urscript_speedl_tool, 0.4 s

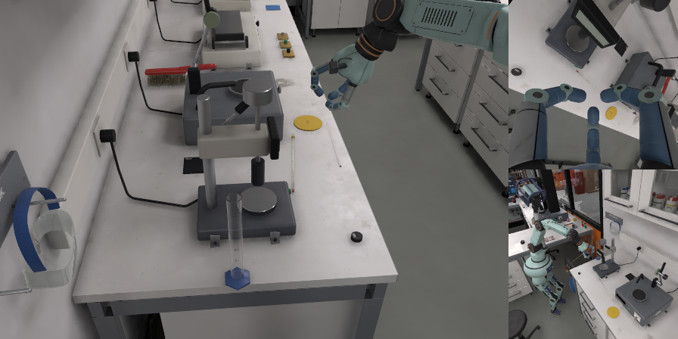R 163 524 942, -48 86 16, -17 -26 95, 24, tips 0 -20 133, 17 10 132, -17 10 132. Camera 1740, 0 61 79, 100 1 0

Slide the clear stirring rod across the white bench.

speedl(in_tool([-0.186, 0.059, 0.145, 0.16, -0.25, -0.66]), a=5)
rq_move(212)
set_thumb([0.000, 0.000, 0.000])
set_index([0.000, 0.000, 0.000])
set_middle([0.000, 0.000, 0.000])
